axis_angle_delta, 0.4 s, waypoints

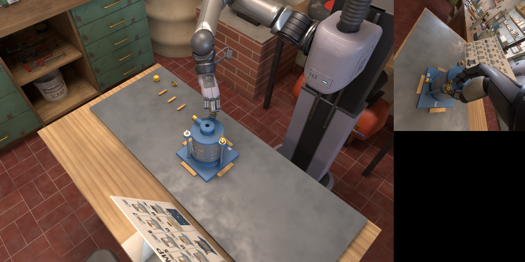R 467 -167 1055, -1 -2 -100, 54 84 -2, 15, tips 13 25 104, 20 54 105, 5 53 105, -8 34 56. Base. Camera 937 292 1755, -41 -47 -78, -73 68 -3

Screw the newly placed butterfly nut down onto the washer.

position: 0.2 0.2 0.1; rotation: 0.02 0.00 1.00 60.7; gripper: 1.5; thumb: 0.1 0.0 0.0; index: 0.0 0.0 0.0; middle: 0.0 0.0 0.0; ring: 0.0 0.0 0.0
base: 0.0 0.0 0.0
